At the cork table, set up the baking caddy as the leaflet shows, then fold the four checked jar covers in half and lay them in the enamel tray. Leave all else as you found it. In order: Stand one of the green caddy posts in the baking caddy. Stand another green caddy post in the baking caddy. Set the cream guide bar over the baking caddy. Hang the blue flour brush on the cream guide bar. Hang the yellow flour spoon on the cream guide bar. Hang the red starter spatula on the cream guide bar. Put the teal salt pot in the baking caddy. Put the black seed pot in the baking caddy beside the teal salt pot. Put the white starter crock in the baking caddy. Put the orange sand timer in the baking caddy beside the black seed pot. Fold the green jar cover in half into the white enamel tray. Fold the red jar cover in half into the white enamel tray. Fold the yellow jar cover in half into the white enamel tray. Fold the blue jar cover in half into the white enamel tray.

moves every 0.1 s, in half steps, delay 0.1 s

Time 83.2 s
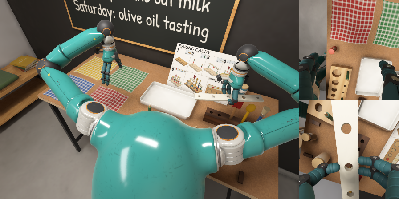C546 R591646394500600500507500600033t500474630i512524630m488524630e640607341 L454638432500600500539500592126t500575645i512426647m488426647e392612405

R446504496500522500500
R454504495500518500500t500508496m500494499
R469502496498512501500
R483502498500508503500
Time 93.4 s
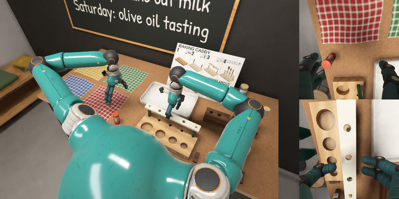C546 R532668394500600497551502586048t500467629i512532631m488532631e591619350 L456671428500600500558500582126t500575645i512426647m488426647e384611406

R569456495503496500500
R575458492503496500500
R577458491502496499500e539472452
R578458493e534472453
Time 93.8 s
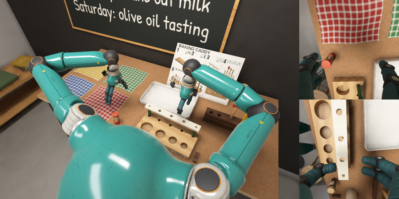C546 R547659393500600499549501587048t500467629i512532631m488532631e600614341 L456671427500600500558500582126t500575645i512426647m488426647e384611406

R578456493500496500500e530480457
R578456493500496500500e525476458
R578458493502496499500e523468454
R581468493e520472457
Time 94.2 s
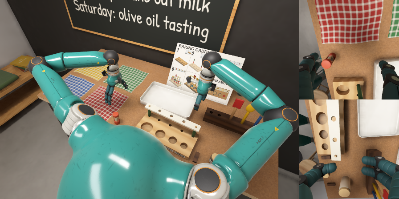C546 R564649391500600499547501588048t500467629i512532631m488532631e606608331 L456671428500600500558500582126t500575645i512426647m488426647e384611406

R581478493
R586488494
R589496494500498500500
R589498494
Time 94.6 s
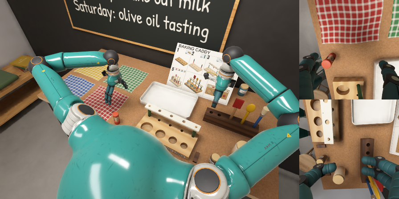C546 R582645390500600500546500589048t500467629i512532631m488532631e610607323 L456671427500600500558500582126t500575645i512426647m488426647e384611406

R589500494 L500500500
R589502494
R588502495
R589500494
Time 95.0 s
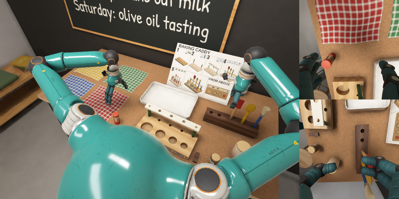C546 R602645388499600500545500589048t500467629i512532631m488532631e613609318 L456671428500600500558500582126t500575645i512426647m488426647e384611406

R589500494e503494488
R589500494500500497500
R586500494
R586502494
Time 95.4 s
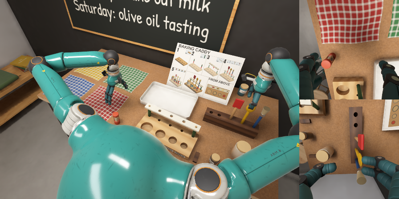C546 R621644387499600500545500589048t500467629i512532631m488532631e613608317 L456671427500600500558500582126t500575645i512426647m488426647e384611406

R584504494
R565510495
R546514497
R524514499
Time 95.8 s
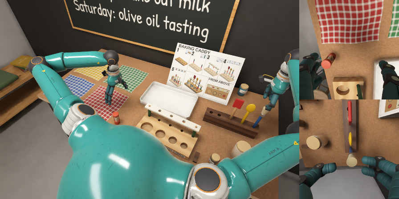C546 R636646386499600500545500589048t500467629i512532631m488532631e613609319 L456671428500600500558500582126t500575645i512426647m488426647e384611406

R507508499
R500504500
hold
hold
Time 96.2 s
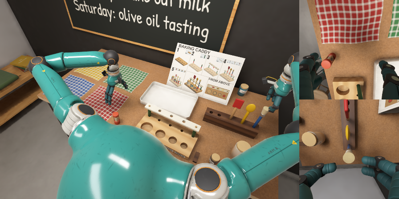C546 R639648386500600500545500589048t500467629i512532631m488532631e613610319 L456671427500600500558500582126t500575645i512426647m488426647e384611406

hold
R500502500
R500506500
R497516500
R494526499t500503500i500496500m500496500
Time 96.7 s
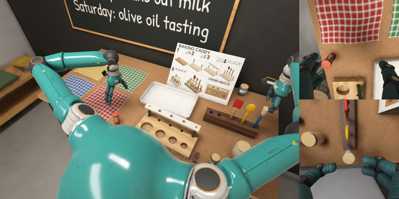C546 R639649386500600500545500589048t500467629i512532631m488532631e613611319 L456671428500600500558500582126t500575645i512426647m488426647e384611406

R496534498t500501501i500499500m500499500
R498536497t500504499i500497499m500497499
R499538498t500503500m500499500
R500536500t500505499i500497499m500497499
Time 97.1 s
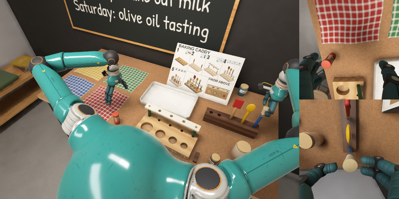C546 R638657386500600500545500589042t500470629i512529630m488529630e615614317 L456671427500600500558500582126t500575645i512426647m488426647e384611406

R500538500t500501500i500499500m500499500
R499536498
R500534500e504508495
R500530500
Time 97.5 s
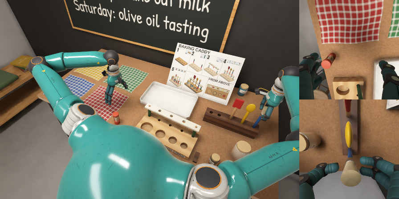C546 R638665386500600500545500589039t500472629i512528630m488528630e615617316 L456671428500600500558500582126t500575645i512426647m488426647e384611406

R500520500
R500510500
hold
R500502500
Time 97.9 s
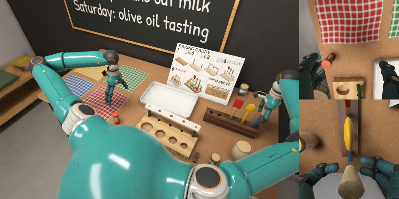C546 R638668386500600500545500589039t500472629i512528630m488528630e616618315 L456671427500600500558500582126t500575645i512426647m488426647e384611406

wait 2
Rt500503501i500496501m500496501
Rt500504501
Ri500495500m500495500
Rt500503500i500495500m500495500
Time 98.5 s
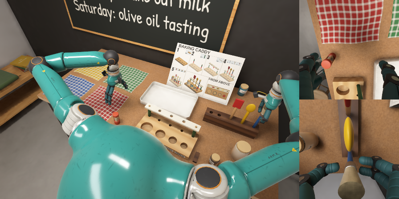C546 R638668386500600500545500589034t500474630i512525631m488525631e616618315 L456671428500600500558500582126t500575645i512426647m488426647e384611406

Rt500502500i500495500m500495500
Rt500503500i500495500m500495500
Rt500503500i500495500m500495500
Rt500503500i500495500m500495500
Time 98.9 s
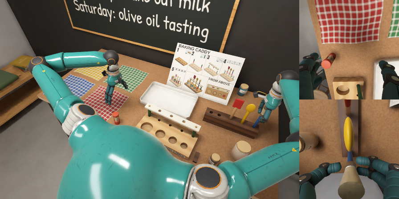C546 R638668386500600500545500589025t500477630i512520631m488519631e616618315 L456671427500600500558500582126t500575645i512426647m488426647e384611406

Rt500504500i500495500m500495500
Rt500504500i500495500m500495500
Rt500504500i500495500m500495500
Rt500500499i500495500m500495500
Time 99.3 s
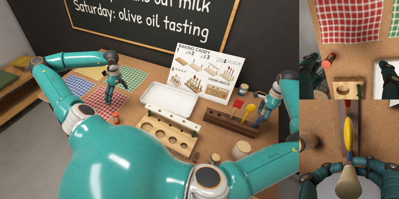C546 R638668386500600500545500589017t500481630i512515631m488515631e616618315 L456671428500600500558500582126t500575645i512426647m488426647e384611406

Rt500501498i500498499m500498499
Rt500506496i500497497m500496497
Rt500510494i500495496m500495496
Ri500494496m500494496
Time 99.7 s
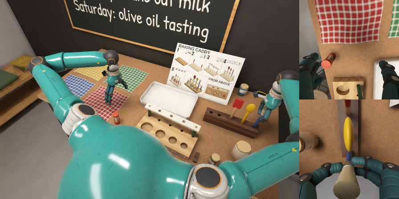C546 R638668386500600500545500589014t500481629i512512630m488512630e616618315 L456671428500600500558500582126t500575645i512426647m488426647e384611406

Rt500510496i500493497m500492497
hold
hold
R500498500m500492496
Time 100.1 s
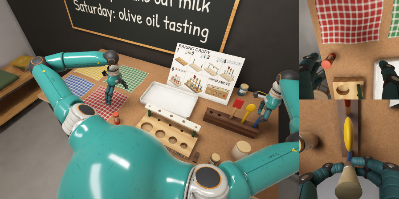C546 R638668386500600500545500589012t500483629i512512630m488512630e616618315 L456671428500600500558500582126t500575645i512426647m488426647e384611406

R500492500
R500482500
R500474500
R500470500
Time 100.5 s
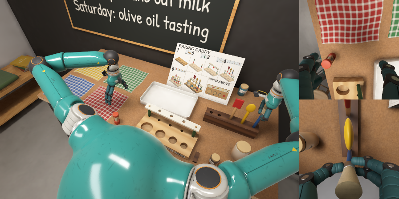C546 R638666386500600500545500589012t500483629i512512630m488512631e616618315 L456671428500600500558500582126t500575645i512426647m488426647e384611406

R500466500
R498466501
R500466500
R500464500
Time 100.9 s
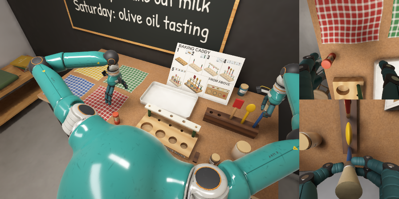C546 R638659386500600500545500589012t500483629i512512630m488512631e615615316 L456671428500600500558500582126t500575645i512426647m488426647e384611406

R498466501
R494466499
R488464494
R473462488
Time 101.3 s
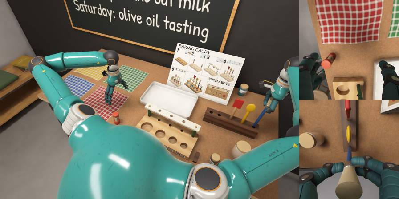C546 R637651385500600500545500589012t500483629i512512630m488512631e614611317 L456671428500600500558500582126t500575645i512426647m488426647e384611406

R458460482
R448460479e504474469 L500500500
R442460477e504476472
R440462478
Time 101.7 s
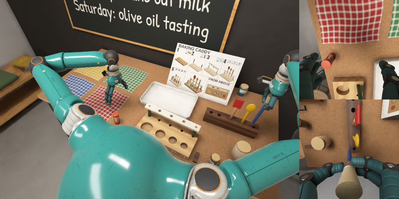C546 R628642381500600500545499589012t500483629i512512630m488512631e615606311 L456671428500600500558500582126t500575645i512426647m488426647e384611406

R438468482e502480483
R433476491e496474488 Le499496498
R429488499e495480496
R428498505
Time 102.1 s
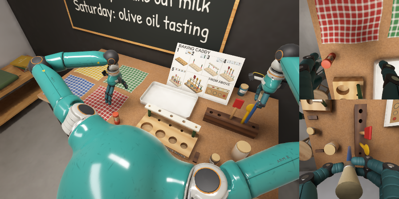C546 R614636378501600500545500589012t500483629i512512630m488512631e615602308 L456671427500600500558500582126t500575645i512426647m488426647e384611406

R426494509
R426500509
R423498509
R423498509
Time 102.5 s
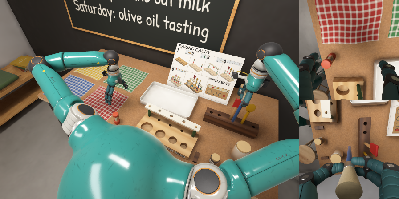C546 R599636380501600500545500589012t500483629i512512630m488512631e614602311 L456671428500600500558500582126t500575645i512426647m488426647e384611406

R425498508
R425498508e487488523
R425498508
R425498508
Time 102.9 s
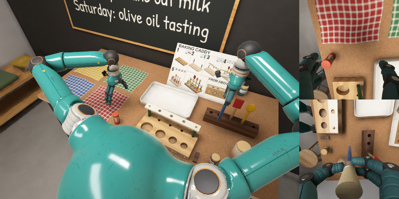C546 R581635381501600500545500589012t500483629i512512630m488512631e610599318 L456671428500600500558500582126t500575645i512426647m488426647e384611406

R426500509
R426500509
R425498508500500503500
R425498508
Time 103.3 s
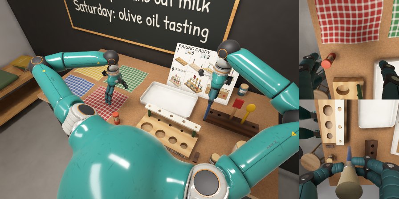C546 R564635383501600500545500589012t500483629i512512630m488512631e605598327 L456671428500600500558500582126t500575645i512426647m488426647e384611406

R425498508e471484535
R432502507
R442506507
R461512505t500508496m500491495
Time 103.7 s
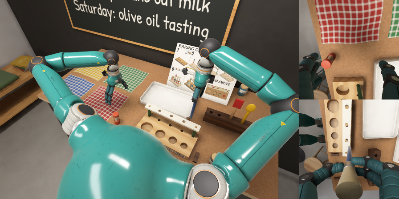C546 R549635385500600500545500589012t500483629i512512630m488512631e599595334 L456671428500600500558500582126t500575645i512426647m488426647e384611406

R481516502
R494514499
R500508500
R500504500
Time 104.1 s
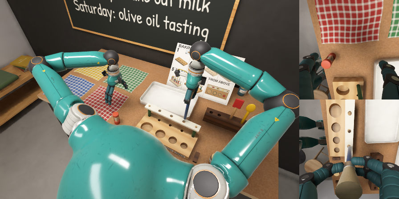C546 R545638385500600500545500589012t500483629i512512630m488512630e598596336 L456671428500600500558500582126t500575645i512426647m488426647e384611406

hold
hold
R500502500
R499504498
R499508498
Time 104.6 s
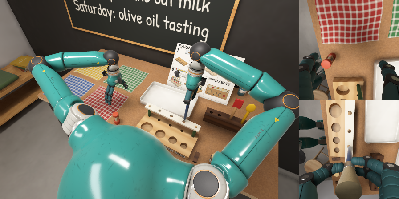C546 R545639385500600500545500589012t500483629i512512630m488512630e598597336 L456671428500600500558500582126t500575645i512426647m488426647e384611406

R499510498
R498510497
R498510497
R500512500
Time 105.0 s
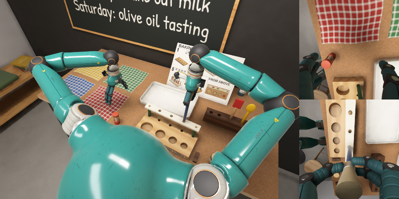C546 R544641385500600500545500589012t500483629i512512630m488512630e599598336 L456671428500600500558500582126t500575645i512426647m488426647e384611406

R500516500
R500516500
R500516500
R500522500
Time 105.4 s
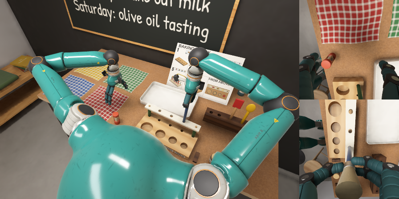C546 R544644385500600500545500589012t500483629i512512630m488512630e599599336 L456671428500600500558500582126t500575645i512426647m488426647e384611406

R500528500
R500532500
R500534500
R500534500
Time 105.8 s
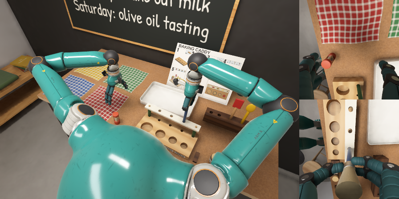C546 R544650385500600500545500589012t500483629i512512630m488512630e600603337 L456671428500600500558500582126t500575645i512426647m488426647e384611406

R500534500
R500534500
R500534500
R500528500
